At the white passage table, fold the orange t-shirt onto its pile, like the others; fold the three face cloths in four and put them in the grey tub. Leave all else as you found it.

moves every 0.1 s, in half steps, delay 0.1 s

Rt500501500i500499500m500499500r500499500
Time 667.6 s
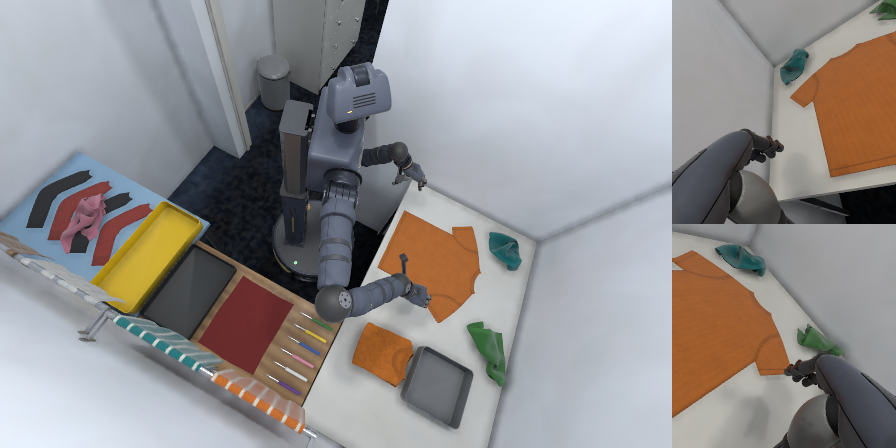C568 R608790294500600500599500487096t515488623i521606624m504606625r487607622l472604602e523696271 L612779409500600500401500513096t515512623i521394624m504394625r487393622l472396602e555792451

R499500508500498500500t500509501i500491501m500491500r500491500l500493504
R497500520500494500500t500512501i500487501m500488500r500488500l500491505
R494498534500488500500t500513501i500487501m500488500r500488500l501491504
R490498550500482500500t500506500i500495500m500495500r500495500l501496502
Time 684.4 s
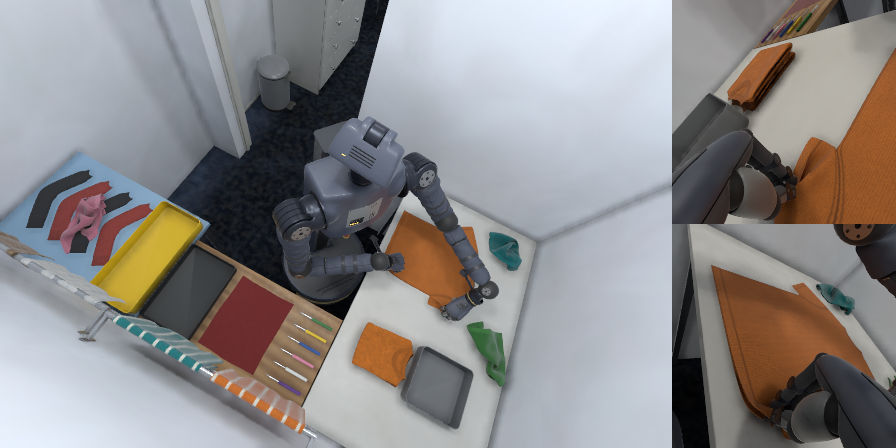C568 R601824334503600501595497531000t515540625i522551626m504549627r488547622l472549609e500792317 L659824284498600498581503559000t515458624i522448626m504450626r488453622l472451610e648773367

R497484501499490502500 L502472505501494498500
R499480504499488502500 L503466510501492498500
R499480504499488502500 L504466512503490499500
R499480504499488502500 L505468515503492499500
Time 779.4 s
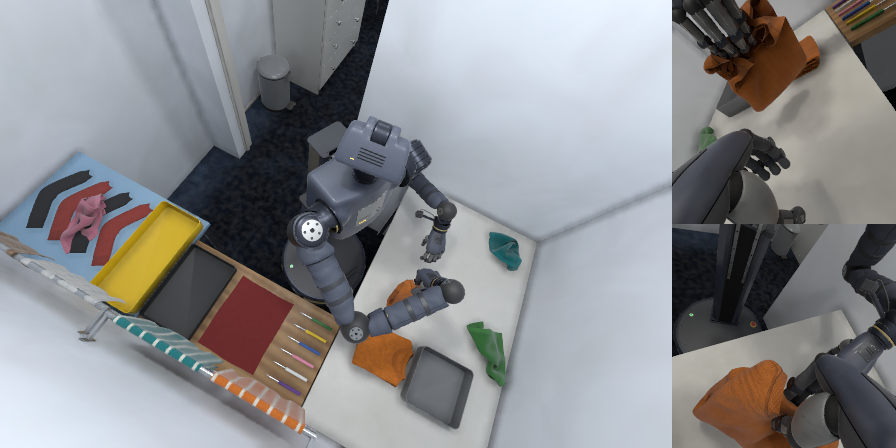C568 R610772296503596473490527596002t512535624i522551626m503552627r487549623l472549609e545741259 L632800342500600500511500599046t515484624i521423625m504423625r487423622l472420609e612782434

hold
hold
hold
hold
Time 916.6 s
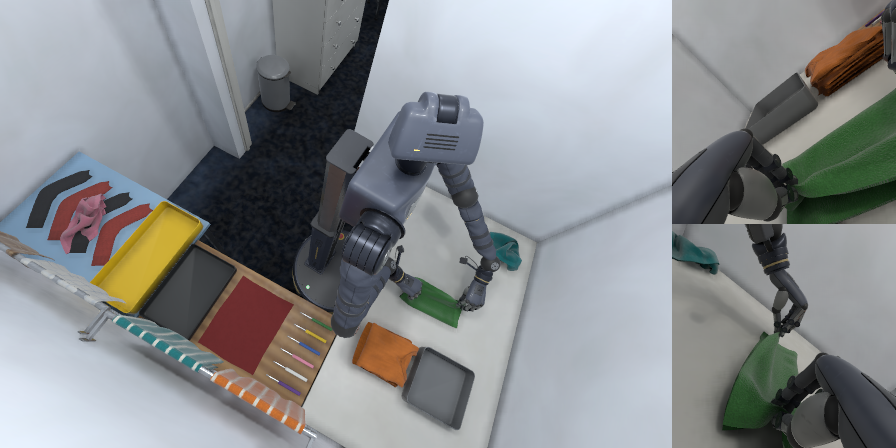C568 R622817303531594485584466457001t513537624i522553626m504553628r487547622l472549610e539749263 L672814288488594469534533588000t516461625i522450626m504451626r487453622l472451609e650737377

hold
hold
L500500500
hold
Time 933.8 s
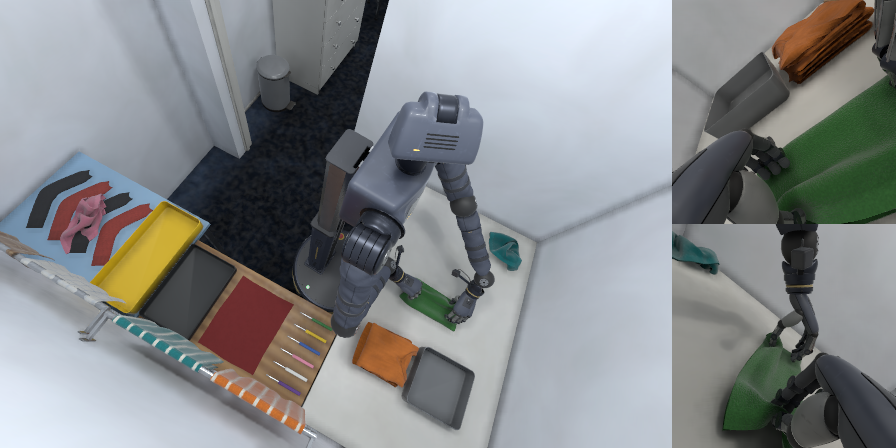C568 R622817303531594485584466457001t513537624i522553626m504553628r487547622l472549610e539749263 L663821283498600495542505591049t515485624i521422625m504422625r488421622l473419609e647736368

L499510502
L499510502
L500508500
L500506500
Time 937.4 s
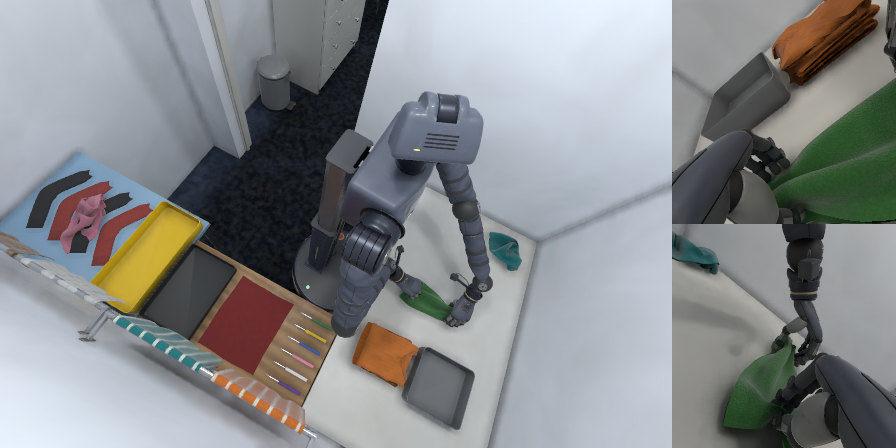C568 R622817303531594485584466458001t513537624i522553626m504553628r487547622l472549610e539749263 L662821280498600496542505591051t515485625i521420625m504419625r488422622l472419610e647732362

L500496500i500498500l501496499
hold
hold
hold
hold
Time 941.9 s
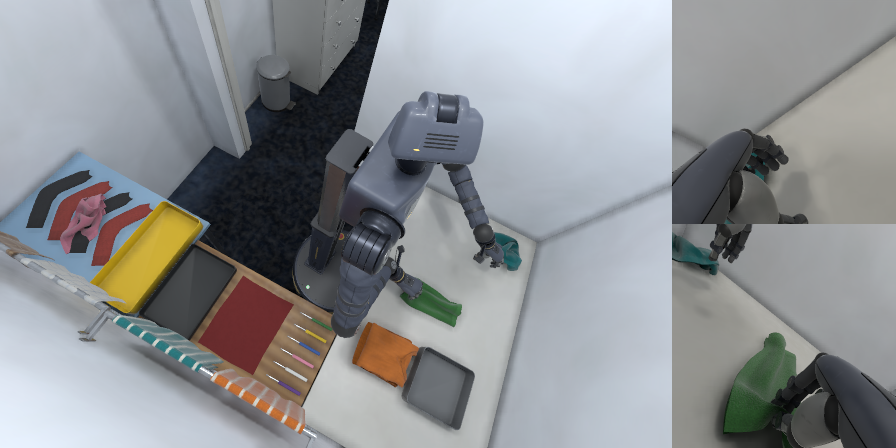C568 R623816303530594485584466457001t513537624i522553626m504553628r487547622l472549610e539749263 L701802333508600497408508538060t515491624i521416625m504416625r488415621l473413609e647740419

R521468491502500505500
R521458489502500505500
R521452491502500505500e515488476
R518450492502500505500e517486477
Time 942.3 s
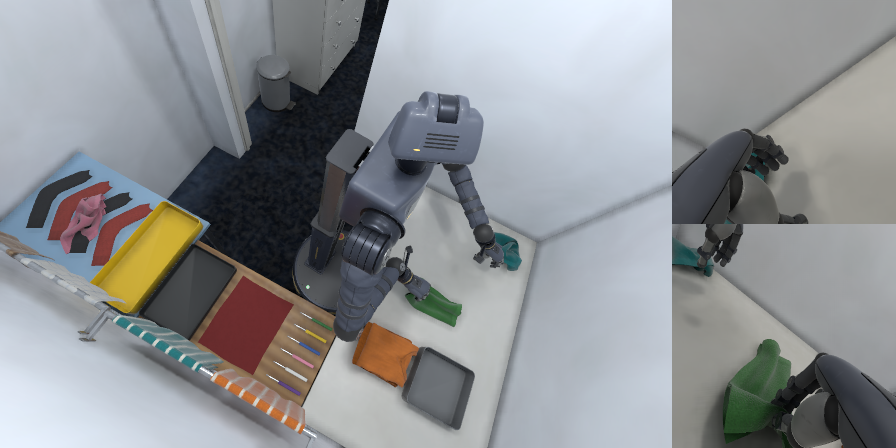C568 R627809301526596487585470456001t513537624i522553626m504553628r487547622l472549610e541748260 L701802333508600496408508538060t515491624i521416625m504416625r488415621l473413609e647740419

R514448492502500505500
R511446493502500505500
R510444495502500505500
R508444496503500503500
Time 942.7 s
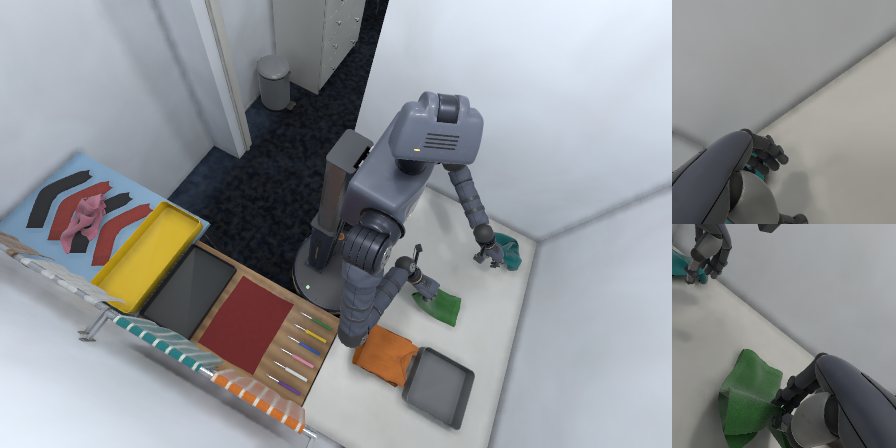C568 R630797299523597488586475456001t513537624i522552626m504553628r487547622l472549610e543745256 L701802333508600497408508538060t515491624i521416625m504416625r488415621l473413609e647740419

R505446498503500503500e514490484
R505446498e516490485
R506446496501500503500e515490488
R505446498500500504500e516492491
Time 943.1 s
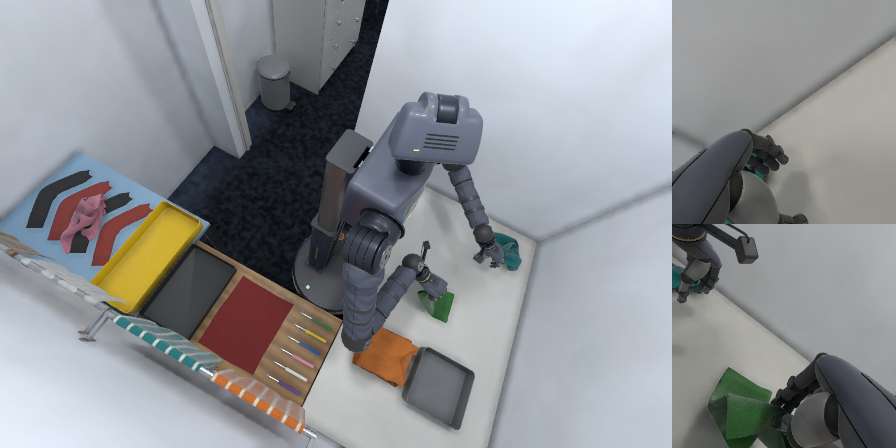C568 R631785299521597490587477456001t513537624i522552626m504553628r487547622l472549610e546743253 L701802333508600496408508538060t515491624i521416625m504416625r488415621l473413609e647740419

R503444499500500504500e517492494
R503444499503500503500e517492494
R503446499e519494494
R503446499501500503500e523494496
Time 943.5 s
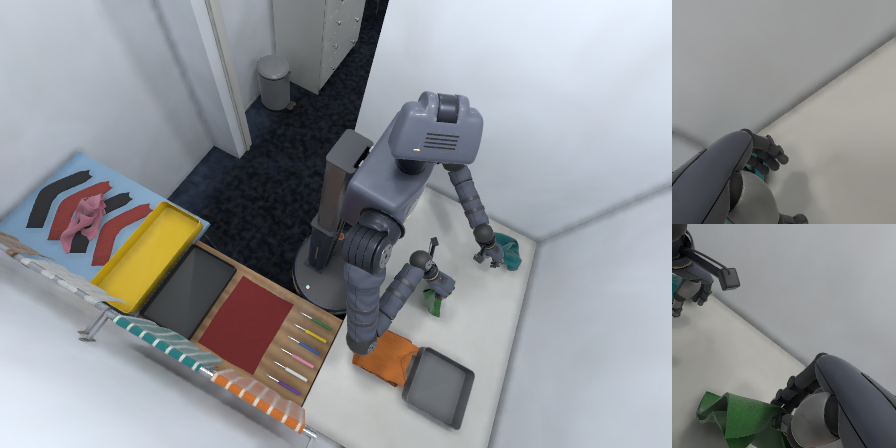C568 R632773298518598491587480456001t513537624i522552626m504553628r487547622l472549610e550741251 L701802333508600496408508538060t515491624i521416625m504416625r488415621l473413609e647740419

R503444499e527492497
R502450501501500503500
R502458501
R500468500501502503500
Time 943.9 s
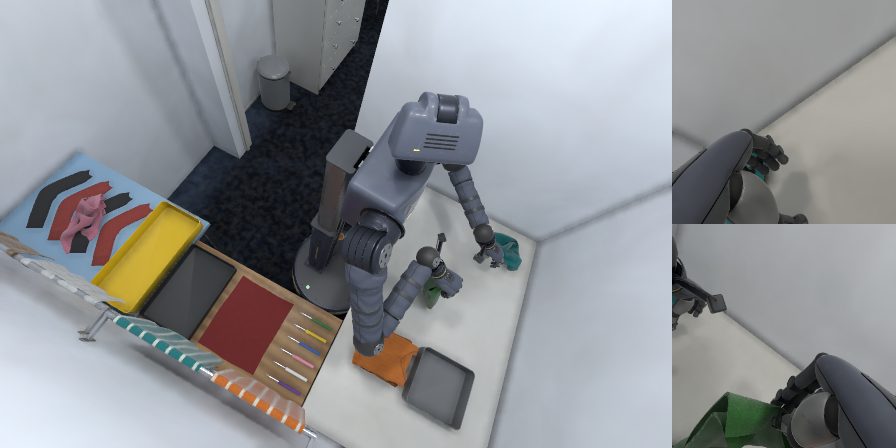C568 R632761298516598492588482456001t513537624i522552626m504553628r487547622l472549610e555740250 L701802333508600496408508538060t515491624i521416625m504416625r488415621l473413609e647740419

R500478500
R500490500
hold
hold
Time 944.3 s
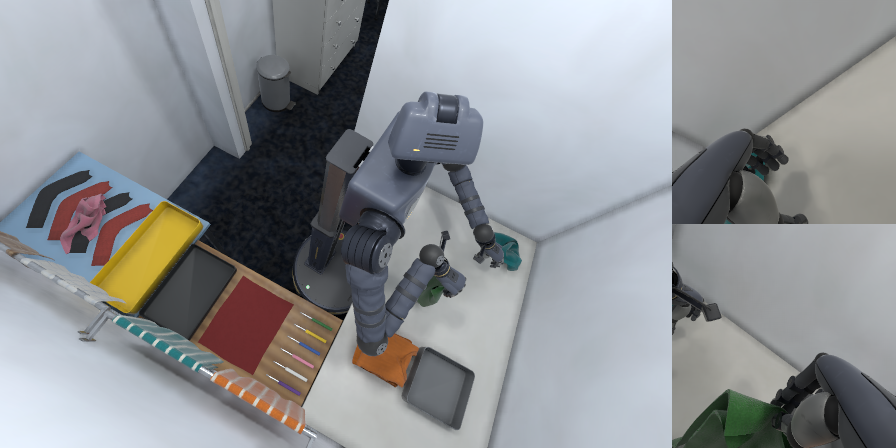C568 R632757298515598492588483455001t513537624i522552626m504553628r487547622l472549610e557739251 L701802333508600496408508538060t515491624i521416625m504416625r488415621l473413609e647740419

hold
hold
hold
hold
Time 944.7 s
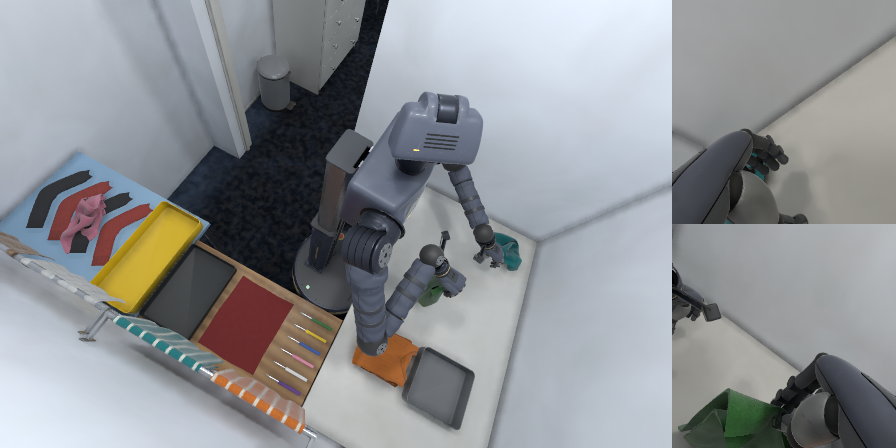C568 R632757298516598492588483455001t513537624i522552626m504553628r487547622l472549610e557739251 L701802333508600496408508538060t515491624i521416625m504416625r488415621l473413609e647740419

hold
hold
hold
hold
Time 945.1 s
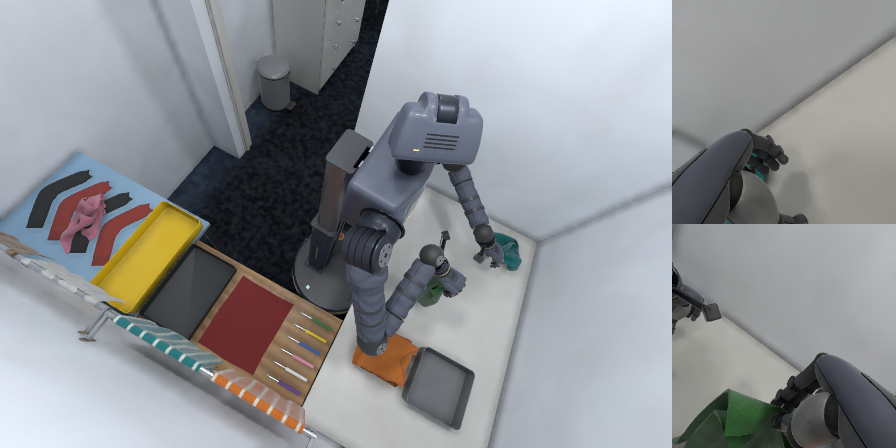C568 R632758298516598492588483455001t513537624i522552626m504553628r487547622l472549610e557739251 L701802333508600496408508538060t515491624i521416625m504416625r488415621l473413609e647740419

hold
hold
hold
hold
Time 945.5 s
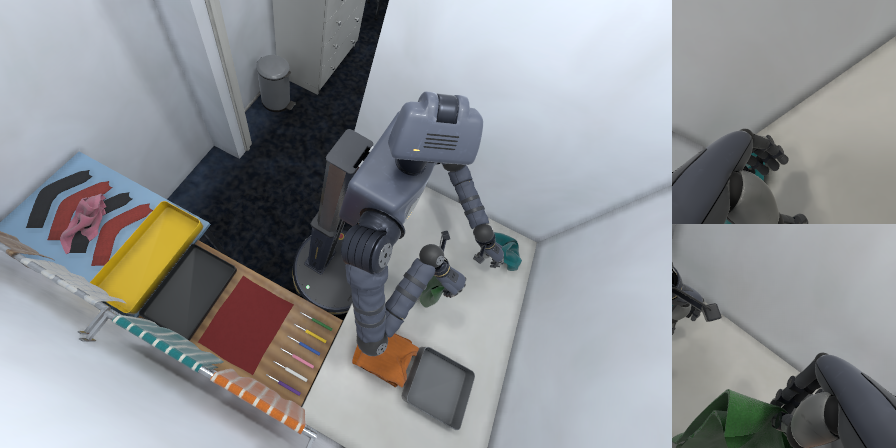C568 R632758298516598492588483455001t513537624i522552626m504553628r487547622l472549610e557739251 L701802333508600496408508538060t515491624i521416625m504416625r488415621l473413609e647740419

hold
hold
hold
hold
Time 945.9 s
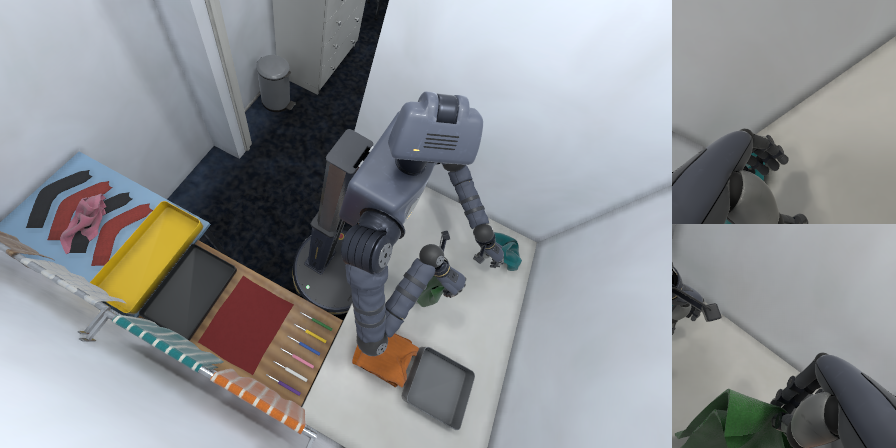C568 R632758298516598492588483455001t513537624i522552626m504553628r487547622l472549610e557739251 L701802333508600496408508538060t515491624i521416625m504416625r488415621l473413609e647740419

hold
hold
hold
hold
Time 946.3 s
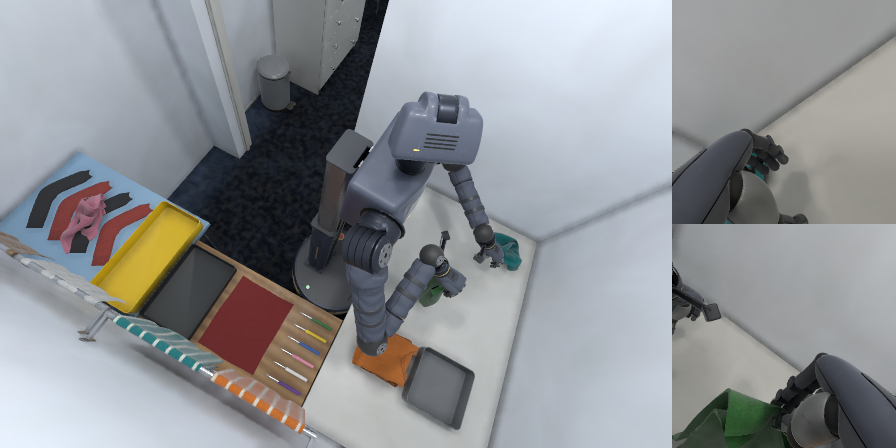C568 R632758298516598492588483455001t513537624i522552626m504553628r487547622l472549610e557739251 L701802333508600496408508538060t515491624i521416625m504416625r488415621l473413609e647740419

hold
hold
hold
hold
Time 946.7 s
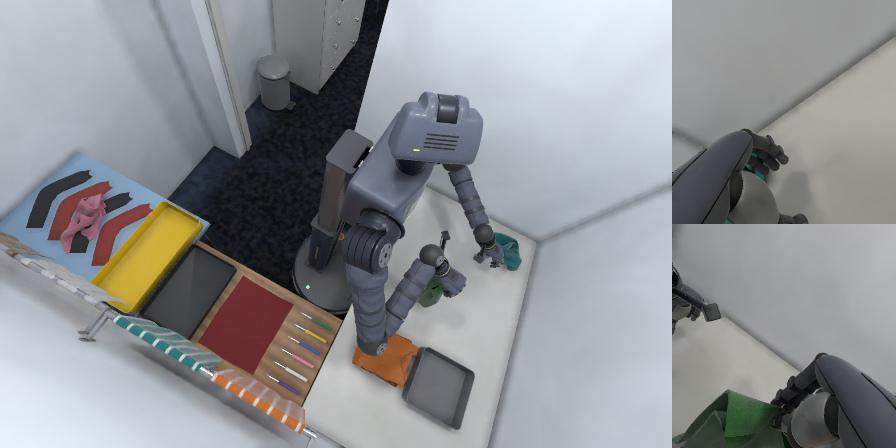C568 R632758298516598492588483455001t513537624i522552626m504553628r487547622l472549610e557739251 L701802333508600496408508538060t515491624i521416625m504416625r488415621l473413609e647740419

hold
hold
hold
hold
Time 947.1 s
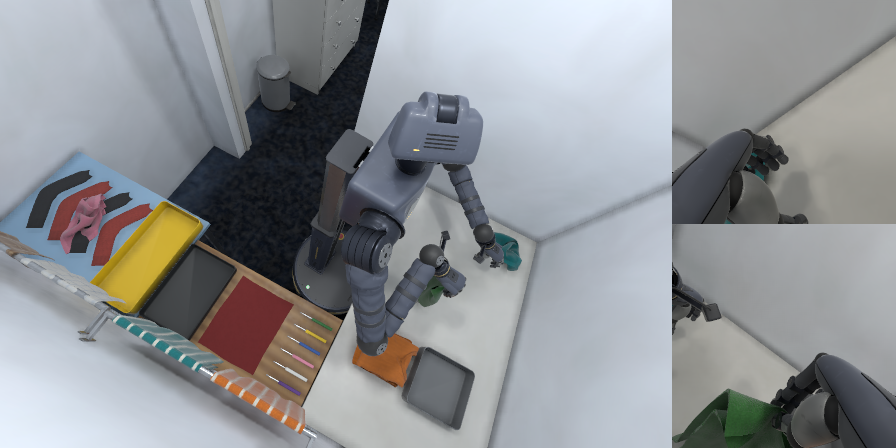C568 R632758298516598492588483455001t513537624i522552626m504553628r487547622l472549610e557739251 L701802333508600496408508538060t515491624i521416625m504416625r488415621l473413609e647740419

hold
hold
hold
hold
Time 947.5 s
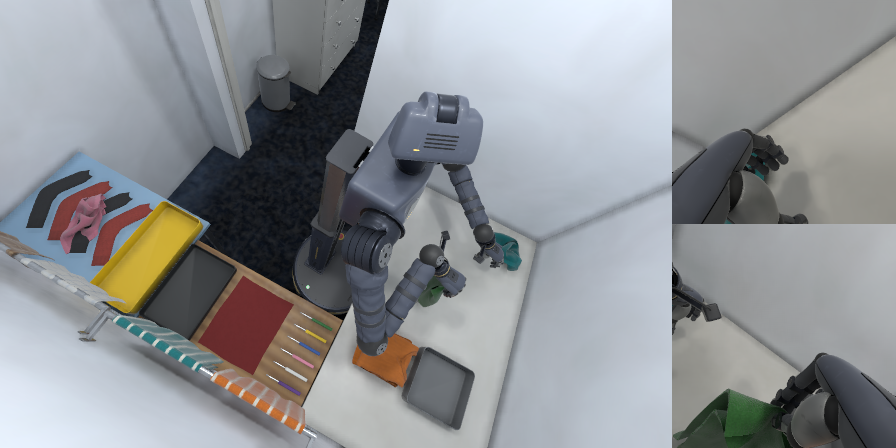C568 R632758298516598492588483455001t513537624i522552626m504553628r487547622l472549610e557739251 L701802333508600496408508538060t515491624i521416625m504416625r488415621l473413609e647740419

hold
hold
hold
hold
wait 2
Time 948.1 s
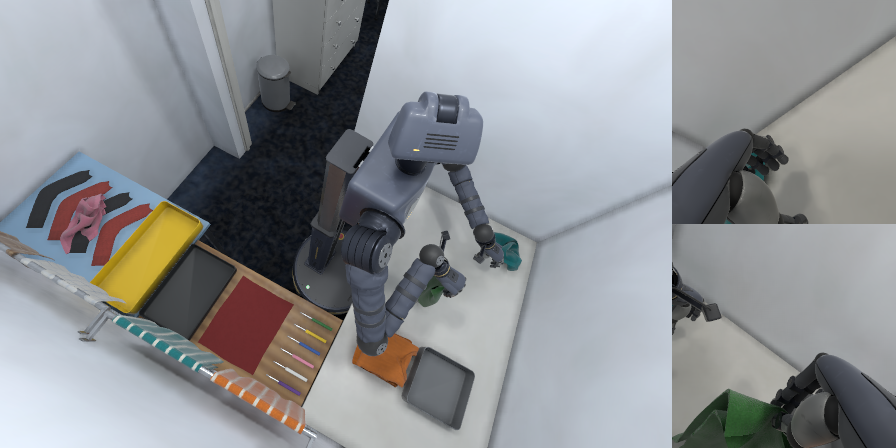C568 R632758298516598492588483455001t513537624i522552626m504553628r487547622l472549610e557739251 L701802333508600496408508538060t515491624i521416625m504416625r488415621l473413609e647740419

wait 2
R506500496
R514500492501500503500
R522504487
R529508485501500503500
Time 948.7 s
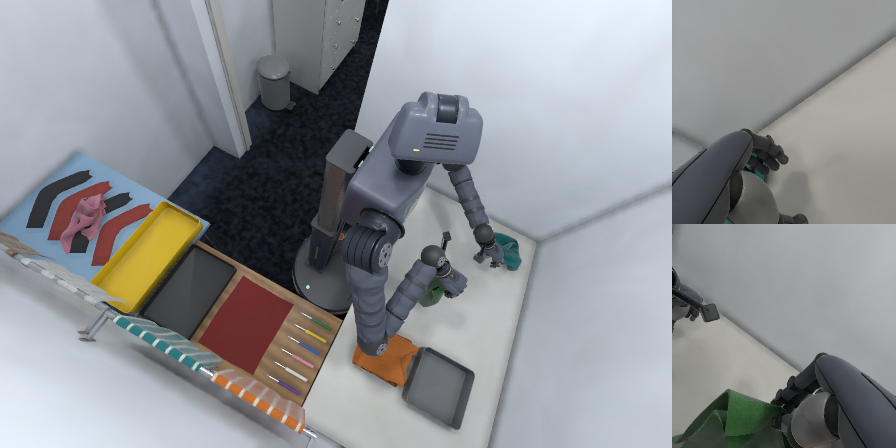C568 R634758297515599492588483455001t513537624i522552626m504553628r487547622l472549610e558739250 L701802333508600496408508538060t515491624i521416625m504416625r488415621l473413609e647740419

R533510480501500503500
R536512477503500503500e512488492
R538516478503500503500e514488492
R538518478502500505500
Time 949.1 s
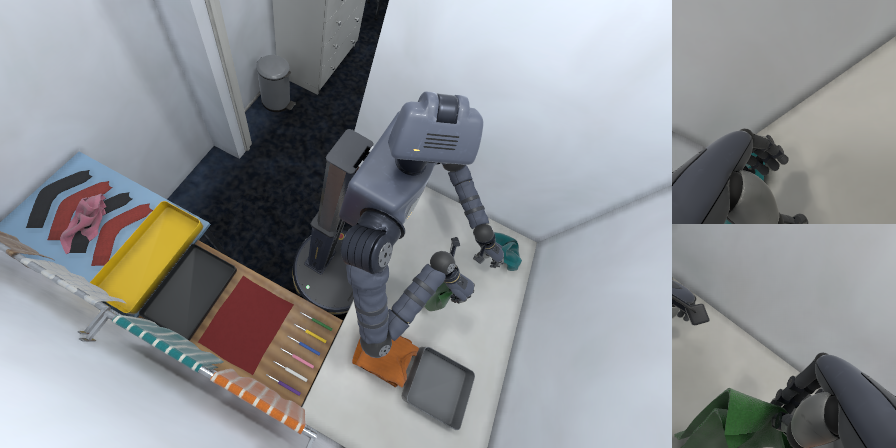C568 R641760293512599494588486455001t513537624i522552626m504553628r487547622l472549610e560737249 L701802333508600496408508538060t515491624i521416625m504416625r488415621l473413609e647740419

R537520480504500506500
R535522481504500506500
R535524481504500506500
R533526480504500506500
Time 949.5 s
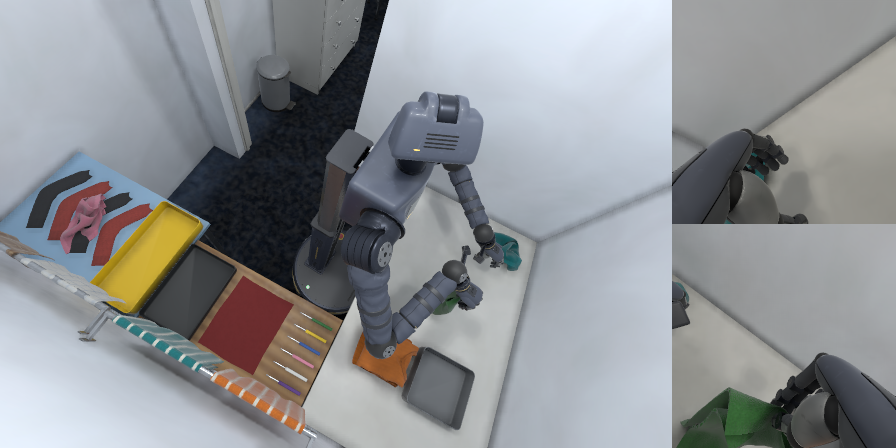C568 R649765289508600496589491455001t513537624i522552626m504553628r487547622l472549610e563736249 L701802333508600497408508538060t515491624i521416625m504416625r488415621l473413609e647740419

R533528480502500505500
R533528480502500505500
R532526482502500505500
R534526483502500505500
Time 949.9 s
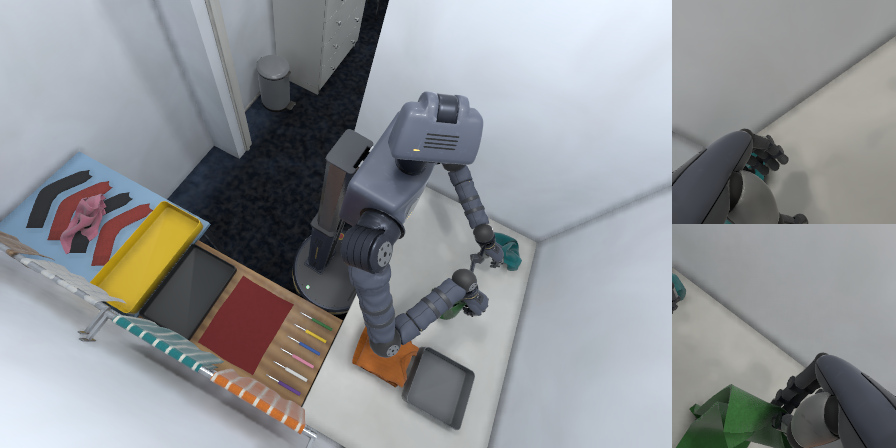C568 R657771284504600498589496455001t513537624i522552626m504553628r487547622l472549610e567736250 L701802333508600497408508538060t515491624i521416625m504416625r488415621l473413609e647740419

R534528483504500506500e524492505
R532528482504500506500e524492505
R532528484502500505500e523496508
R532530484e522498510
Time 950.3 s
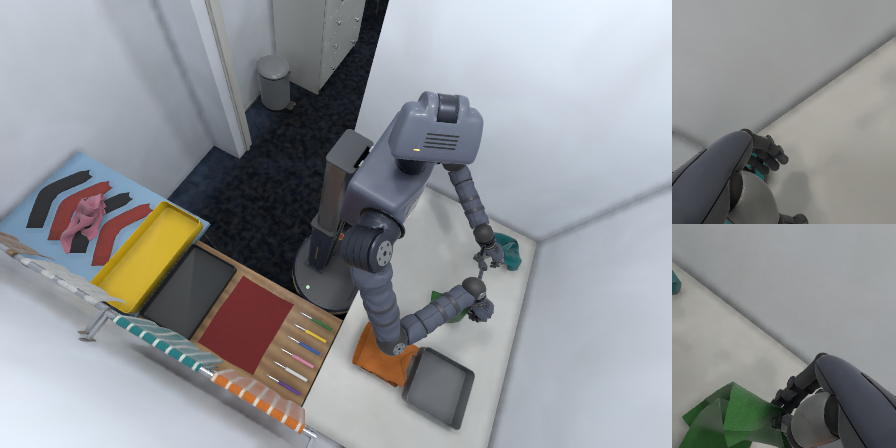C568 R664777280499600501589501455001t513537624i522552626m504553628r487547622l472549610e571734251 L701802333508600496408508538060t515491624i521416625m504416625r488415621l473413609e647740419

R532530482501500503500
R532528484502500505500
R532528484502502505500
R532530484503500503500
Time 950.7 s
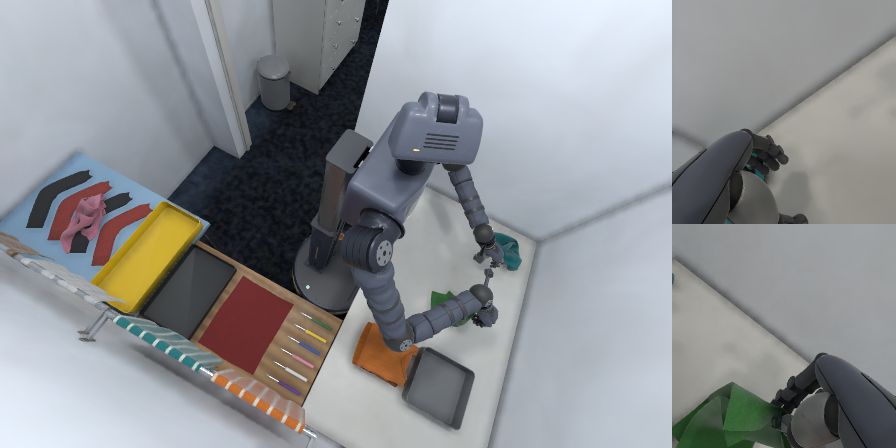C568 R671784277495600502589505455001t513537624i522552626m504553628r487547622l472549610e577734254 L701802333508600496408508538060t515491624i521416625m504416625r488415621l473413609e647740419

R527528484503500503500
R522524487
R518518492499500502500
R510512495499500502500
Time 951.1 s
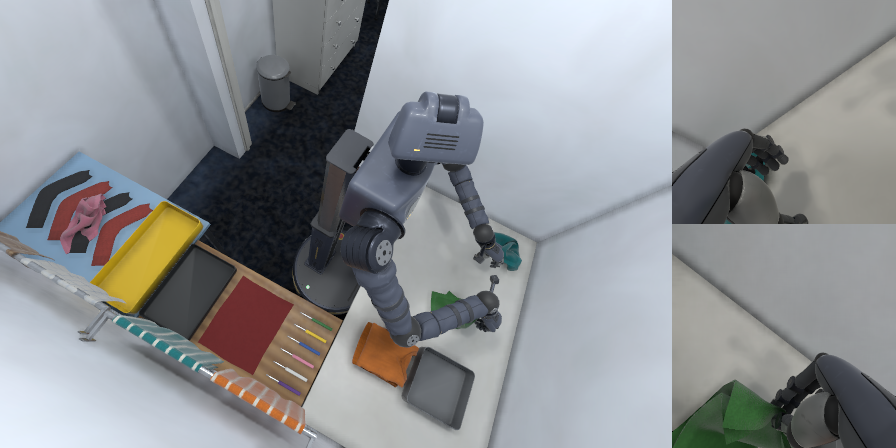C568 R677790274493600504589508455001t513537624i522552626m504553628r487547622l472549610e582733257 L701802333508600497408508538060t515491624i521416625m504416625r488415621l473413609e647740419

R505504498
hold
hold
hold
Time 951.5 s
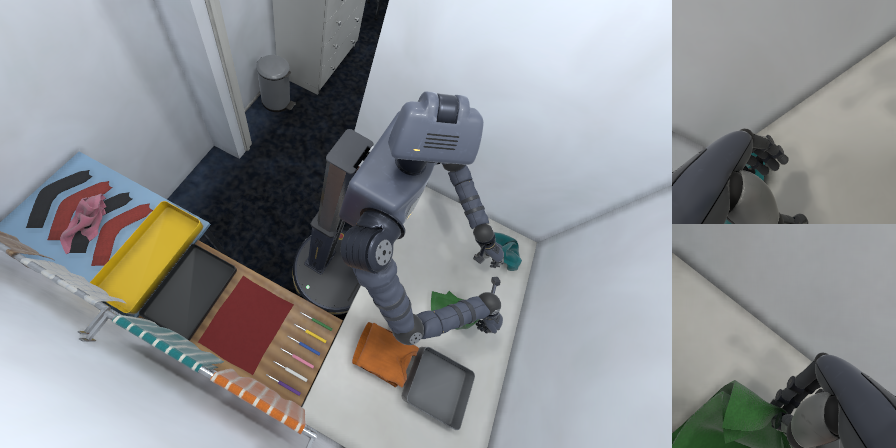C568 R679792273492600504589509455001t513537624i522552626m504553628r487547622l472549610e583733259 L701802333508600496408508538060t515491624i521416625m504416625r488415621l473413609e647740419

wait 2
R503504499
R508510496499500497500
R514516492498500495500
R517522489498500495500
